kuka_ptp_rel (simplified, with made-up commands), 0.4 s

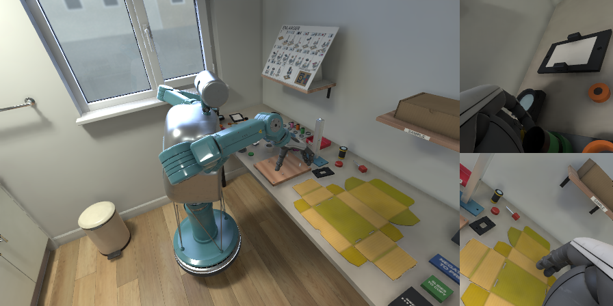R joints 59 132 -19 131 119 -56 23, 382 -385 1042, 0 0 -100, 100 0 0, 96, tips 15 -12 123, 21 106 124, 4 106 125. L joints 87 134 -96 133 45 -52 80, 260 593 799, 0 0 -100, -51 -86 0, 19, tips 18 -23 107, 17 -70 108, 6 -44 63. Torso joints 155. Base. Camera 49 -941 1541, 15 81 -57, 97 -25 -9

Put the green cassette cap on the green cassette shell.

R: PTP_REL {A1 -0.09, A2 0.00, A3 0.08, A4 0.00, A5 -0.01, A6 0.01, A7 0.05}
L: PTP_REL {A1 -1.23, A2 -0.19, A3 4.82, A4 -0.17, A5 4.47, A6 -1.21, A7 -1.64}
L: GRIP(21.0)
L: SET_thumb({thumb_x -1.0, thumb_y 0.9, thumb_z 0.0})
L: SET_index({index_x 0.0, index_y -0.9, index_z -0.1})
L: SET_middle({middle_x 0.0, middle_y 1.7, middle_z 6.9})
